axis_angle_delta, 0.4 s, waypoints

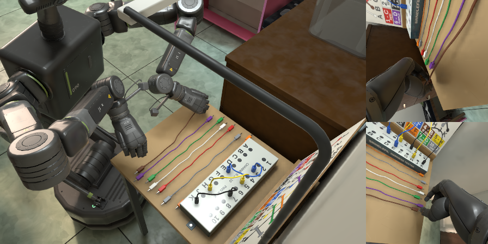R 387 -131 109, 0 0 -100, 84 -54 0, 8, tips 15 31 124, 15 64 125, 7 43 74, -10 40 66, -22 39 59. L 485 181 37, 14 67 -72, -96 27 6, 0, tips 14 -35 124, 16 -57 125, 7 -43 68, -10 -40 60, -21 -40 55. Base. Camera 714 -543 900, -24 57 -79, 92 39 0

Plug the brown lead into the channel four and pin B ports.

right position: 0.0 0.0 -0.2; rotation: -0.82 0.49 0.30 1.6; gripper: 0.8; thumb: 0.0 0.0 0.0; index: 0.0 0.0 0.0; middle: 0.0 0.0 0.0; ring: 0.0 0.0 0.0; little: 0.0 0.0 0.0
left position: -0.5 -0.8 0.9; rotation: -0.98 0.11 0.17 18.4; gripper: 0.0; thumb: 0.2 -0.7 -0.2; index: 0.1 0.8 -0.3; middle: 0.0 0.0 -0.4; ring: 0.0 -0.1 -0.3; little: 0.0 -0.1 -0.2
base: 0.0 0.0 0.0
